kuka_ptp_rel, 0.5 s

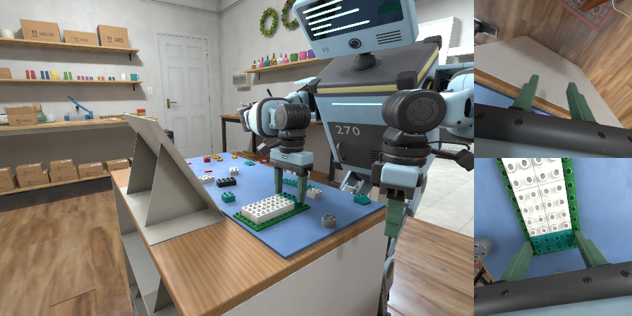R joints 112 9 -81 83 -102 95 74, 526 13 45, 1 0 -100, -2 -100 0, 68. L joints 127 50 -97 100 -89 85 -27, 539 272 68, 1 0 -100, 97 23 1, 45. Torso joints 317. Base. Camera 1013 414 304, -59 -77 -24, -79 61 -2

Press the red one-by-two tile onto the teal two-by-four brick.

R: PTP_REL {A1 1.40, A2 12.98, A3 2.10, A4 9.93, A5 3.61, A6 2.11, A7 -16.72}
R: GRIP(45.4)
